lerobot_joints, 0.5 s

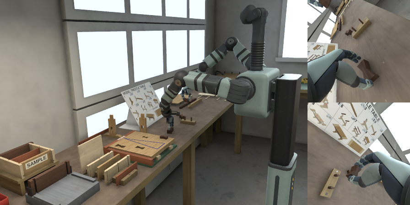R joints 137 12 23 103 31 3 1, 578 -184 187, 0 0 -100, 99 -17 0, 28, tips 13 19 104, 19 60 105, 5 59 105, -9 36 46. L joints 103 3 23 68 -12 -21 -63, 585 16 37, 0 1 -100, -37 93 0, 65, tips 12 -1 104, 20 -79 106, 6 -78 105, -8 -34 55. Torso joints 798. Base. Camera -341 1391 642, 59 -77 -25, -80 -60 -4
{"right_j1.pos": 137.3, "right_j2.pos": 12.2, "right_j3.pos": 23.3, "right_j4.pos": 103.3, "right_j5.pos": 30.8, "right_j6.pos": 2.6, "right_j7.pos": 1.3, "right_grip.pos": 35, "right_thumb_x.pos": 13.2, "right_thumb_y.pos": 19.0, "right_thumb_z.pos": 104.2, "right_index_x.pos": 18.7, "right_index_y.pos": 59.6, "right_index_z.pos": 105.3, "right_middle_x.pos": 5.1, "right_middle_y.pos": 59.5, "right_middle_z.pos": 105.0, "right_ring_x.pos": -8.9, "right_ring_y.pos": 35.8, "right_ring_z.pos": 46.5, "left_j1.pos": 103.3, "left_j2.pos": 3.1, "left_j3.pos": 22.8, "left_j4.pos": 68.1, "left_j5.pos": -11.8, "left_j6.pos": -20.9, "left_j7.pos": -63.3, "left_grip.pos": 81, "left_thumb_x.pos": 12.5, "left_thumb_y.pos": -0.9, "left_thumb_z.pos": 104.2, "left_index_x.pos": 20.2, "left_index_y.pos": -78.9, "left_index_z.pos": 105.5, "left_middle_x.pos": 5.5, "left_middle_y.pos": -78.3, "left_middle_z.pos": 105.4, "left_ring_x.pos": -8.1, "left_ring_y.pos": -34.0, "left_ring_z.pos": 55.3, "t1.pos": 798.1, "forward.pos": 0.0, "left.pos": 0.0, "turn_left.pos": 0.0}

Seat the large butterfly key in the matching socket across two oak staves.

{"right_j1.pos": 137.3, "right_j2.pos": 12.2, "right_j3.pos": 23.3, "right_j4.pos": 103.3, "right_j5.pos": 30.8, "right_j6.pos": 2.6, "right_j7.pos": 1.3, "right_grip.pos": 16, "right_thumb_x.pos": 15.5, "right_thumb_y.pos": 48.0, "right_thumb_z.pos": 93.3, "right_index_x.pos": 17.9, "right_index_y.pos": 43.1, "right_index_z.pos": 100.1, "right_middle_x.pos": 4.3, "right_middle_y.pos": 45.2, "right_middle_z.pos": 99.0, "right_ring_x.pos": -8.9, "right_ring_y.pos": 35.8, "right_ring_z.pos": 46.4, "left_j1.pos": 101.1, "left_j2.pos": 2.7, "left_j3.pos": 22.5, "left_j4.pos": 66.6, "left_j5.pos": -12.2, "left_j6.pos": -20.3, "left_j7.pos": -63.7, "left_grip.pos": 51, "left_thumb_x.pos": 12.6, "left_thumb_y.pos": -6.3, "left_thumb_z.pos": 104.2, "left_index_x.pos": 20.2, "left_index_y.pos": -73.5, "left_index_z.pos": 105.5, "left_middle_x.pos": 5.5, "left_middle_y.pos": -73.2, "left_middle_z.pos": 105.0, "left_ring_x.pos": -8.2, "left_ring_y.pos": -34.0, "left_ring_z.pos": 55.4, "t1.pos": 798.1, "forward.pos": 0.1, "left.pos": 0.0, "turn_left.pos": 0.0}
